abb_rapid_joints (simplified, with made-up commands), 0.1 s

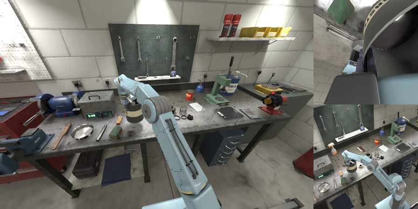R joints -18 47 16 49 -43 103 -48, 650 266 219, -2 1 -100, 71 -71 -2, 3. Torso joints 524. Base. Camera 28 169 651, 82 -15 -55, -18 -98 0
MoveAbsJ [-17.8,47.5,15.7,48.9,-42.8,103.1,-47.7], v10, fine, tool0;
g_MoveTo 3.1;
Set_torso [524.2];
Set_base [0.0,0.0,0.0];

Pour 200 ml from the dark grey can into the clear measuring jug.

MoveAbsJ [-18.4,46.9,15.3,47.7,-43.7,104.4,-48.4], v100, fine, tool0;
g_MoveTo 0.0;
